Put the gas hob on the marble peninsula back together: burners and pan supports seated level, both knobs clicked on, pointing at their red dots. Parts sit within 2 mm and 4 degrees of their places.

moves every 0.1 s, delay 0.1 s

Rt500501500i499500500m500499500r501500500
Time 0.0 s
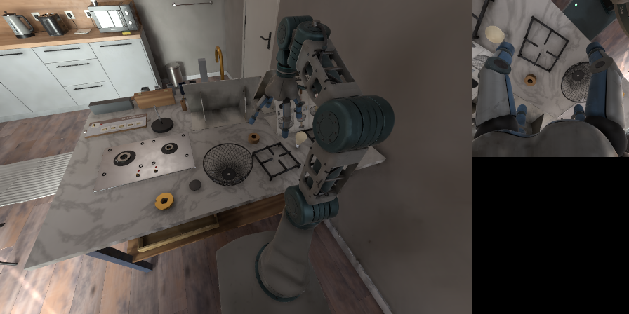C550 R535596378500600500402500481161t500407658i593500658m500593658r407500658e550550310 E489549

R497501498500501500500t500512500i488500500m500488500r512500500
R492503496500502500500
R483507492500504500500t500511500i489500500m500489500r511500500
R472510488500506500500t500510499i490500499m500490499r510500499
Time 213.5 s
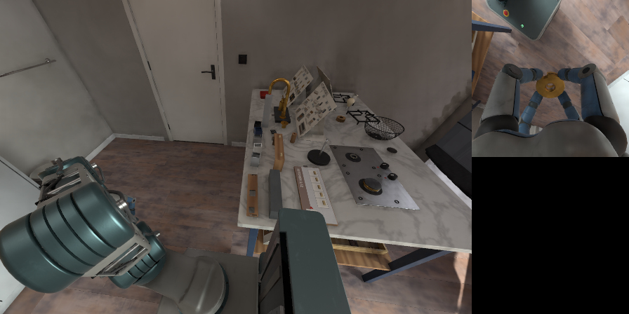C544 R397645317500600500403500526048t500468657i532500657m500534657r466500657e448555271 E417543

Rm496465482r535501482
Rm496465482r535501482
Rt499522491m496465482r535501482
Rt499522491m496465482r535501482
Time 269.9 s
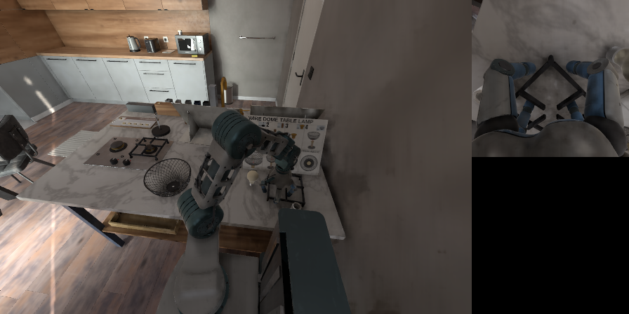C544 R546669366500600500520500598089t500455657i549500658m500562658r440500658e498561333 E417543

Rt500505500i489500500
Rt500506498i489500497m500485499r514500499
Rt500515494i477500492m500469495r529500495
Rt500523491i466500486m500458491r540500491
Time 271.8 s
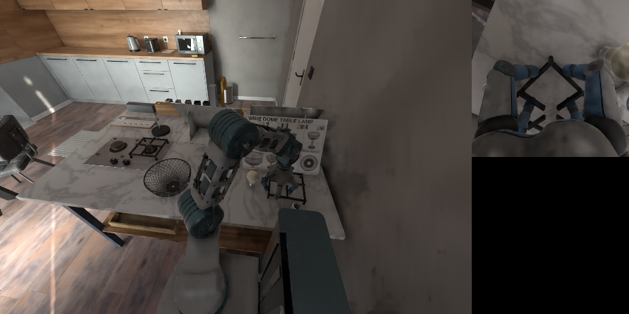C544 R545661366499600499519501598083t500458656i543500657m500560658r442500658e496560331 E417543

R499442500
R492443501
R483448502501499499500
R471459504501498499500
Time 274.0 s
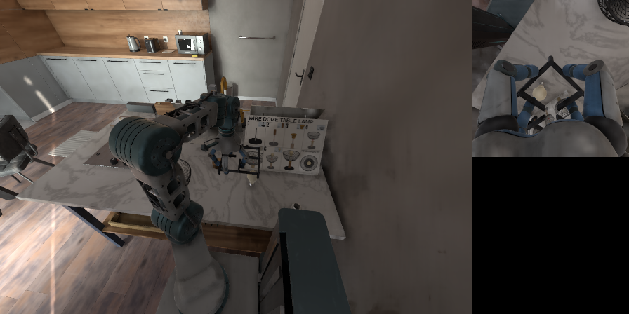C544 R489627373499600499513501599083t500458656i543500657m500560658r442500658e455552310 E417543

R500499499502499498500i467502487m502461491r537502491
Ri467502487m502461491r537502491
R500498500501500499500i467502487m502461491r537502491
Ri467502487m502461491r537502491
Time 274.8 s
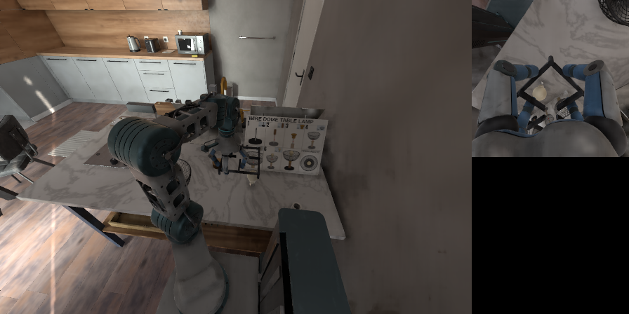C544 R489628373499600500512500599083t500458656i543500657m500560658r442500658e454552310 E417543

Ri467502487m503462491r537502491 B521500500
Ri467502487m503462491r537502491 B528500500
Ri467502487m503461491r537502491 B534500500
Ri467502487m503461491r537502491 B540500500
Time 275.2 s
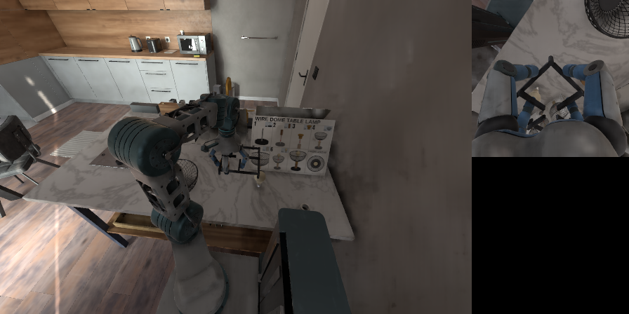C544 R489628373499600500512500599083t500458656i543500657m500560658r442500658e456552310 E417543

Ri467502487m503461491r536502491 B546500500
Ri467502487m503461491r536502491 B552500500
Ri467502487m503461491r536502491 B556500500
Ri467502487m503461491r536502491 B560500500
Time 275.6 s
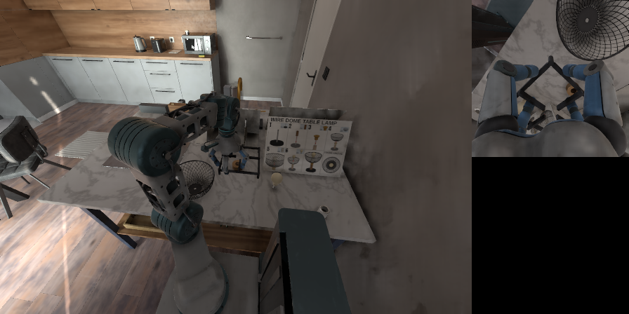C544 R489628373499600500512500599083t500458656i543500657m500560658r442500657e458552310 E417543

Ri467502487m503461491r536502491 B563500500
Ri467502487m503461491r536502491 B566500500
Ri467503487m503461491r536502491 B568500500
Ri467503487m503461491r536502491 B569500500
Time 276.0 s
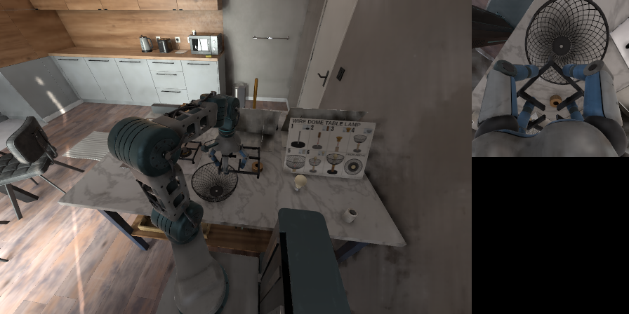C544 R489628373500600500512500599083t500458656i543500657m500560658r442500657e455552310 E417543

Ri467503487m503461491r536502491 B570500500
Ri467503486m503461490r536502491 B570500500
Ri467503486m503461490r536502491 B568500500
Ri467503486m503461490r536502491 B566500500
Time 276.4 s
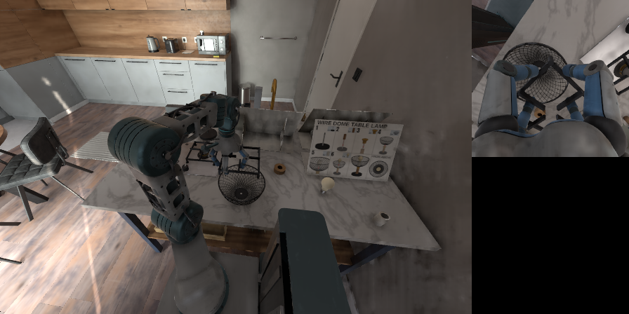C544 R489628373500600500512500599083t500458656i543500657m500560658r442500657e455552310 E417543

Ri467503487m503461490r536502491 B564500500
Ri467503487m503461490r536502491 B561500500
Ri467503487m503461490r536502491 B557500500
Ri467503487m503461490r536502491 B552500500
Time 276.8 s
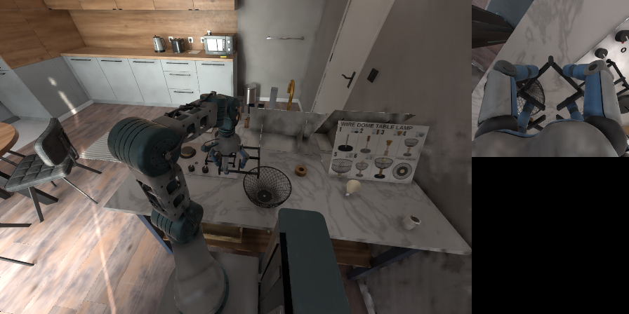C544 R489628373500600500512500599083t500458656i543500657m500560658r442500657e458552310 E417543

Ri467503487m503461490r536502491 B547500500
Ri467503487m503461490r536502491 B542500500
Ri467503487m503461490r536503491 B536500500
Ri467503487m503461490r536503491 B529500500
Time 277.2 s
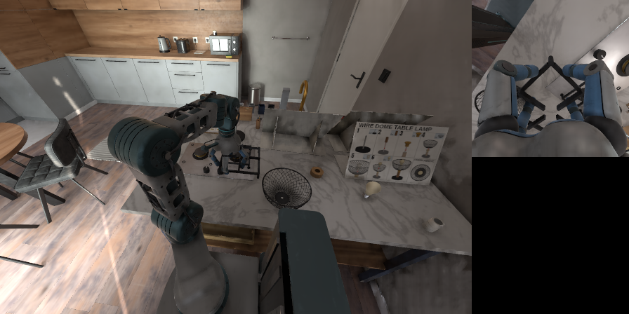C544 R489628373500600500512500599083t500458656i543500657m500560658r442500657e457552310 E417543

Ri467503487m503461490r536503491 B522500500
Ri467503487m503461490r536503491 B516500500
Ri467503487m503461490r536503491 B509500500
Ri467503487m503461490r536503491
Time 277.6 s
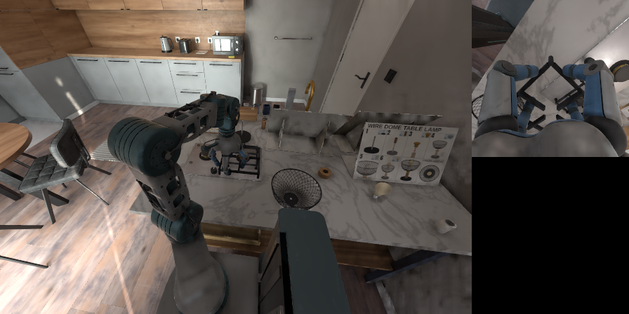C544 R489628373500600500512500599083t500458656i543500657m500560658r442500657e455552310 E417543

Ri467503487m503461490r536503491
Ri467503487m503461490r536503491
Ri467503487m503461490r536503491
Ri467503487m503461490r536503491
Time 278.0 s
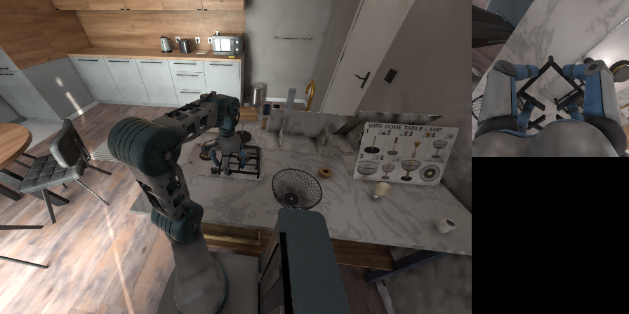C544 R489628373500600500512500599083t500458656i543500657m500560658r442500657e455552310 E417543

Ri467503487m504461490r536503491
Rt500519494i467503487m504461490r536503491
Ri467503487m504461490r536503491
Ri466503487m504461490r535503491
Ri466503486m504461490r535503491
Ri466503487m504461490r535503492
R496500504i466503487m504461490r535503492
R492502509i466503487m504461490r535503492
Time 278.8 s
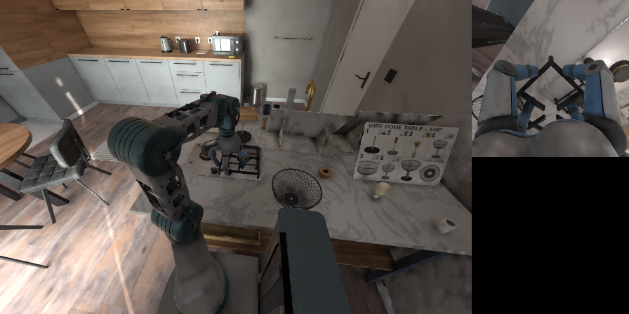C544 R489628373500600500512500599083t500458656i543500657m500560658r442500658e455552311 E417543

R484505519i466503487m504461490r535503492
R476508528i466503487m504461490r535503492
R468512537i466503487m504461490r535503492
R462514543i466503487m504461490r535503492
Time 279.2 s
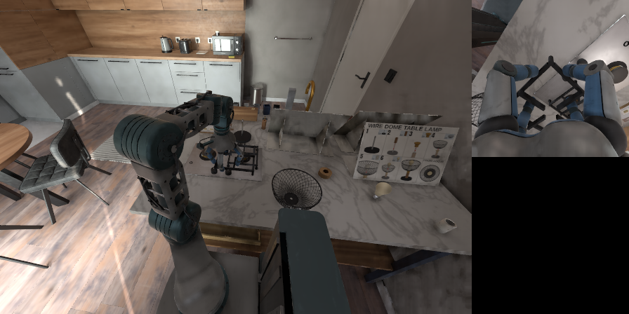C544 R481631383500600500512500599083t500458656i543500657m500560658r442500658e456553318 E417543

R460515546i466503487m504461490r535503492
R459516547i466503487m504460490r535503492
R460516547502500499500i466503487m504460490r535503492
R460516546i466503487m504461490r535503492
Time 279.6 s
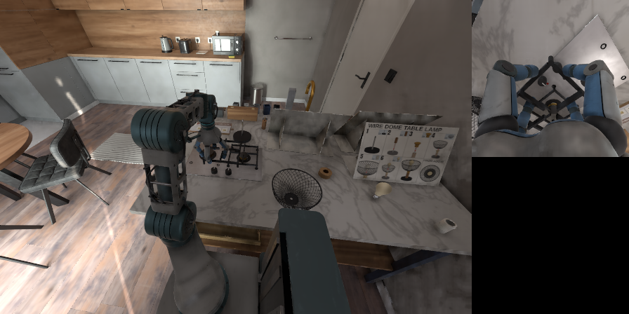C544 R463639403500600499512501599083t500458656i543500657m500560658r442500658e453559336 E417543

R461515545t500519495i466503487m504461490r535503492
R463514543i466503487m504461490r535503492
R468512537i466503487m504460490r535503492
R474510531i466503486m504461489r535503491
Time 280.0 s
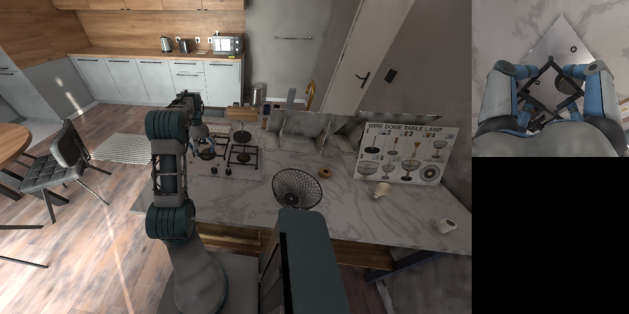C544 R449645419500600499512501599083t500458657i543500657m500559658r442500658e450567349 E417543

R482510521i466503486m504461489r535503491
R489512513i466503486m504461489r535503491
R496511506i466503486m504463490r535503491
R500508502i466503486m504463490r535503491
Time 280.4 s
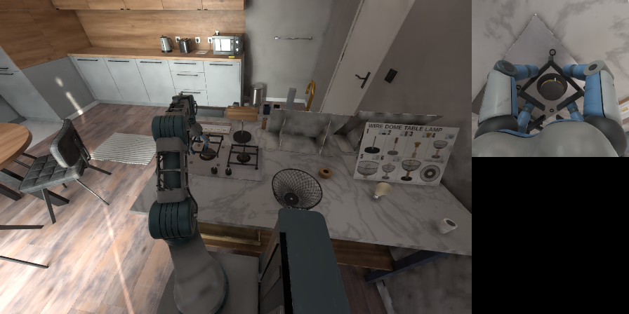C544 R440652430500600499512501599083t500458657i543500657m500559657r442500657e447576359 E417543

R501503501i466503487m504463491r535503492
Ri466503486m504462490r535503491
Ri466503486m504461490r535503491
Ri466503486m504462490r535503491
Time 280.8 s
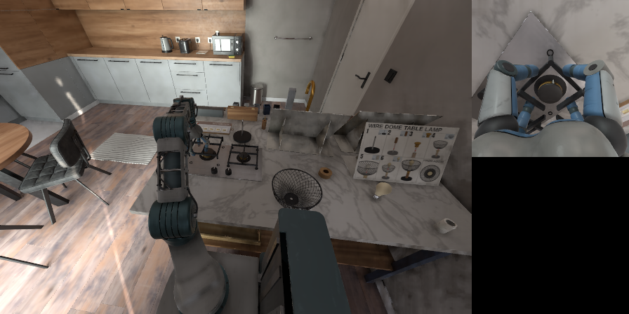C544 R440654430500600500512500599083t500458657i543500657m500559657r442500657e447577359 E417543

Ri466503486m504462490r535503491
Ri466503486m504462490r535503491
R500499499i466503486m504462490r535503491
R500503499i466503486m504462490r535503491
R500509499i466503486m504462490r535503491
R500516499i466503486m504462490r535503491
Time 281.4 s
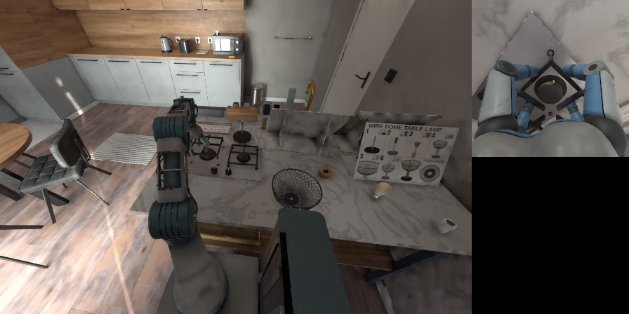C544 R440655430500600500512500599083t500458657i543500657m500559657r442500657e447577359 E417543

R500520499i466503486m504462490r535503491
R500518500501501499500i466503486m504462490r535503491
R500513500i466503486m504462490r534503491
R500509499i466503486m504462490r534503491
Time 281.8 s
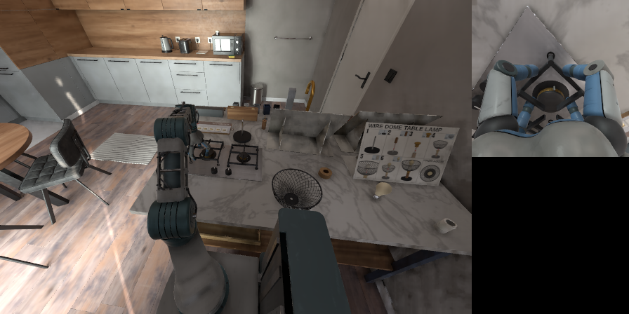C544 R440665430500600500513500599083t500458657i543500657m500559657r442500657e447579361 E417543

R500505499i466503486m504462490r534503491
R500501500i466503486m504461490r534503492
Ri466503487m504462491r534503492
Ri466503487m504462491r534503492
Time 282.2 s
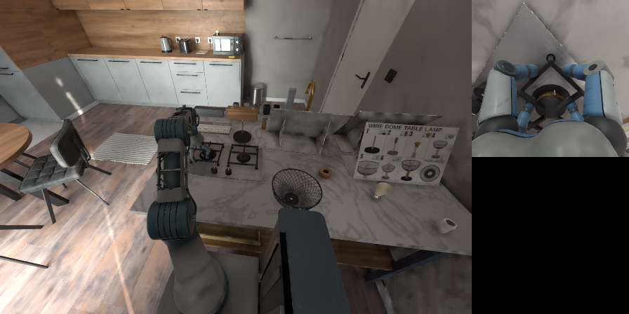C544 R440667430500600500513500599083t500458657i543500657m500559657r442500657e446580361 E417543

Ri466503486m505462490r534503491
R500499500500500500500t500515496i472503490m503469494r528502495
Rt500506499i489501497m501488499r511501499
Rt500499500i501500500m500501500r499500500
Rt500497500i503500500m500503500r497500500
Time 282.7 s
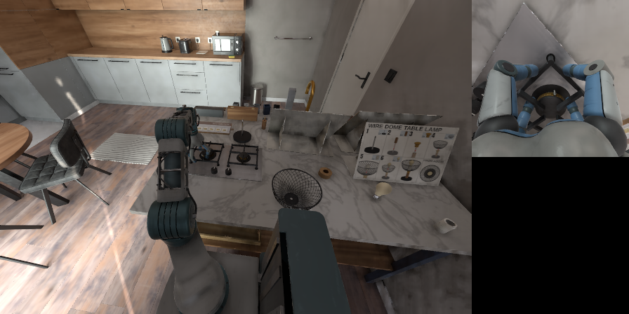C544 R440667430500600500513500599084t500457657i544500657m500560657r441500657e446580361 E417543

Rt500495500i505500500m500504500r495500500
Rt500478500i521500500m500515500r485500500
Rt500474500i525500500m500520500r480500500
Rt500480500i520500500m500513500r488500500
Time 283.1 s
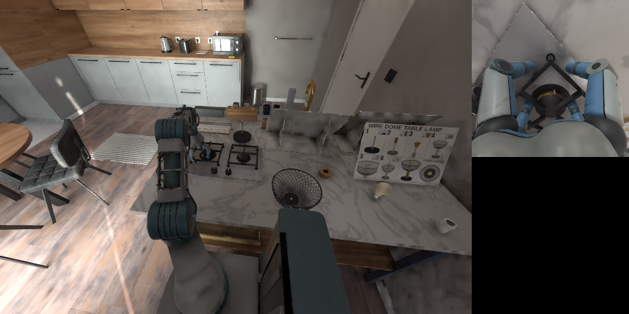C544 R440667430500600500513500599106t500444658i555500658m500569658r432500658e446580361 E417543

Rt500492500i509500500m500502500r498500500
Rm500493500r507500500
Rm500492500
hold
